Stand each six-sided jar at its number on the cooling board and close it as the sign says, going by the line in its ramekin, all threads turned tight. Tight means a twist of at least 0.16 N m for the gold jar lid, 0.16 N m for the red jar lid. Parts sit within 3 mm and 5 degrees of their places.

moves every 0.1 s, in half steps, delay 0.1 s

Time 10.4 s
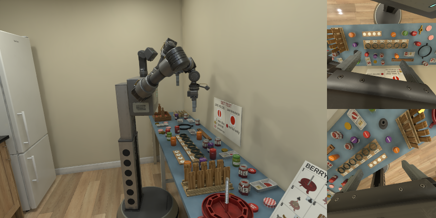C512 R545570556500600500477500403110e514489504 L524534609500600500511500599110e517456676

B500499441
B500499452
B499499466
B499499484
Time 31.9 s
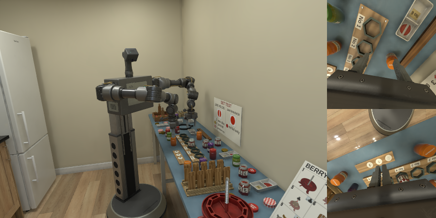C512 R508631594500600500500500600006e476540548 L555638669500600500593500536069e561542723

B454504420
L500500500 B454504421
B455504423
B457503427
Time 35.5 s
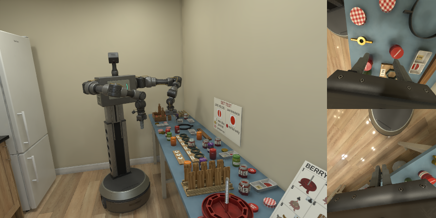C512 R446631656500600500528500596006e402540620 L513638714500600500600500508069e533542764

R421494447501476504540e447464446 L534496589
R402494435501468506540e436456440 L540494610
R393492433501466506540e423466435 L544492619
R391492431501466506532e415478437 L547494621
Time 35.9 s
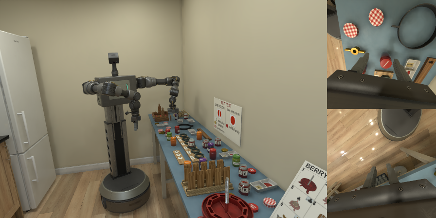C512 R431630646497600500511500599036e392534610 L520638731500600500600500508069e528541785

R390494428499466506500e409478440 L547496621
R393494429499466506500e409478448 L546494619
R393494429499466506500e406478455 L547494621
R393492429499466506500 L547496621502498500500
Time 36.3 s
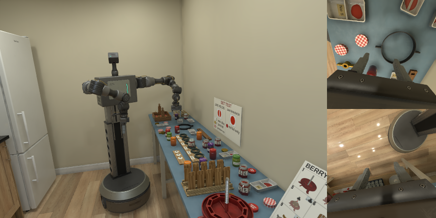C512 R407629631494600499486500599068e372530597 L530636757500600499600500508069e514541809

R393492429497466507500 L546496619
R392494427497464507500 L546494619e454496543
R394494427497464507500 L548494619e462500535
R395494429497466507500 L548496619
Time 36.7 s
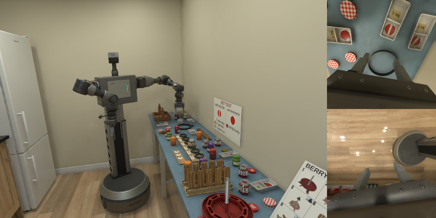C512 R384627616490599495461500592068e350526589 L540635783499600500600501509069e502540822

R395494429497466507500 L546498619
R394492427495466505500 L547500621
R392494427495466505500 L549506620
R394494427495464505500 L548510617
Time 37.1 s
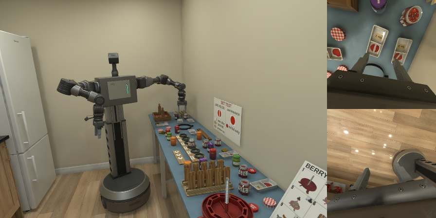C512 R359626599488599490437500577068e316525588 L551635812499600500600501509069e499538824

R392494427495464505500 L547518615500498500500
R397492428495466503500e375504537 L543526603
R401494431495466503500e387504543 L535532578502500498500
R406494432495468503500 L528538555
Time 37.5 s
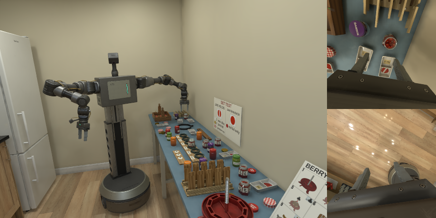C512 R338624585488598484421500561068e295526594 L559638833499600499600501510069e507540818

R409496438495470503500 L528532537505500495500e527512465
R414494441495472503500 L517524513e522484477
R423496447495474503500e430528546 L491522496500500502500e515482486
R433496453497476503500e441534541 L488516490e507492492
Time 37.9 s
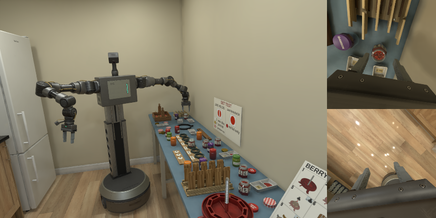C512 R317623571491597478408500540068e271530607 L564645841501600501600499509069e514541809

R449496464496482501500 L496508493498500500500
R466496477496488501500 L501504496
R483498485498492500500
R494498493
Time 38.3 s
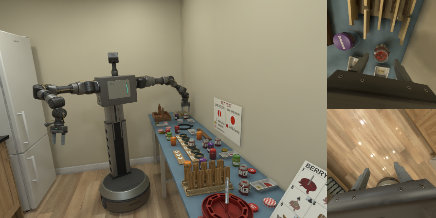C512 R307622564493597475404500529068e264534612 L563646840500600500600500509069e514541809

hold
R500500500
hold
hold
L509504504502502498500
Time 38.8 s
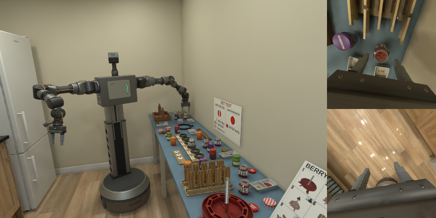C512 R306622563493597475404500528068e264534612 L563647840500600500600500509069e514541809

L509510502e519504475
L502516498500504500500e522512469
L502514498502504500500e515524476
L501516496500504500500e513536477
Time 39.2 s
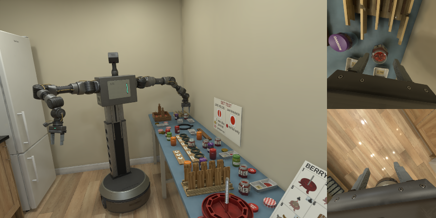C512 R306622563493597475404500528068e264534612 L564648841501600501600499508069e517542805

L492520493498502502500e505544485
L489526494497500503500e496546499
L491528498e489546504
L492530502
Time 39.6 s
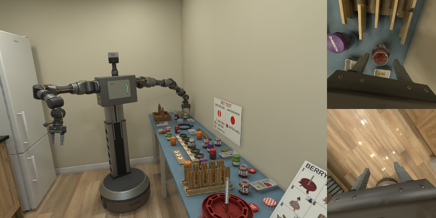C512 R306622563493597475404500528068e264534612 L564652839500600500600500506069e518550802

L497526503
L498522502
L498514502
hold
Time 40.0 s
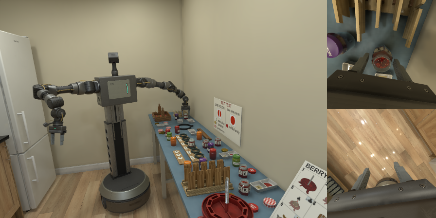C512 R306622564493597475404500528068e264534612 L563659840500600500600500506069e515559804

L500500500
hold
hold
hold
